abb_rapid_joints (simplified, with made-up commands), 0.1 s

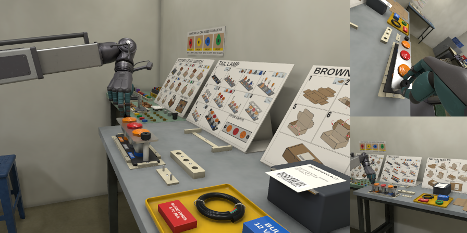R joints -23 99 165 -35 -113 108, 642 142 91, 1 1 -100, -8 -100 -1, 17, tips 14 31 122, 25 63 123, 6 63 123, -8 28 64, -17 31 57. Torso joints 510. Base. Camera 727 -732 282, 9 97 -23, 100 -9 3
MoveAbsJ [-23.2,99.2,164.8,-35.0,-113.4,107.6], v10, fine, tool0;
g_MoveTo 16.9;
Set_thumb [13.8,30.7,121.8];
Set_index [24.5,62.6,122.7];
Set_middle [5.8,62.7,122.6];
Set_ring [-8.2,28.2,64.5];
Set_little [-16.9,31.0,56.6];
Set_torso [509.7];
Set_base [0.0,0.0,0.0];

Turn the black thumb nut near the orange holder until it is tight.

MoveAbsJ [-23.4,99.3,160.2,-36.0,-112.2,104.8], v200, fine, tool0;
g_MoveTo 3.0;
Set_thumb [14.8,34.7,120.8];
Set_index [24.0,61.6,122.2];
Set_middle [5.8,61.7,122.1];
Set_little [-16.1,30.5,57.8];
